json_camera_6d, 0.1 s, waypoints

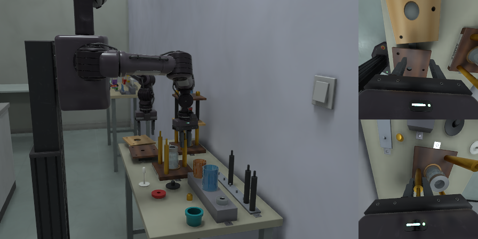R 27 114 1551, -1 97 23, -89 10 -45, 21. L -176 71 1795, -1 97 23, 96 -5 27, 61. Base. Camera 602, 1 -97 -23
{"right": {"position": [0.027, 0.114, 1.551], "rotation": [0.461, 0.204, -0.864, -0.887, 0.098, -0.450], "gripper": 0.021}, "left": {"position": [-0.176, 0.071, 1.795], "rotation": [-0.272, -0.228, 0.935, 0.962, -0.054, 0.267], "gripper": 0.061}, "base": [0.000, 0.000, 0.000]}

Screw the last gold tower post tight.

{"right": {"position": [0.026, 0.114, 1.552], "rotation": [0.178, 0.225, -0.958, -0.984, 0.032, -0.175], "gripper": 0.014}, "left": {"position": [-0.176, 0.071, 1.794], "rotation": [-0.272, -0.229, 0.935, 0.962, -0.053, 0.267], "gripper": 0.061}, "base": [0.000, 0.000, 0.000]}
